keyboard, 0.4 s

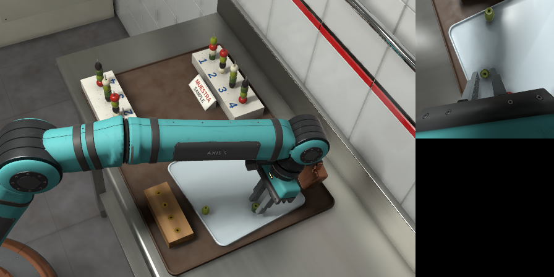R 176 1096 660, -33 93 -14, -38 0 92, 25. Camera 1132, 4 79 61, 100 -5 0

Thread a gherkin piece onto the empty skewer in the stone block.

> f4
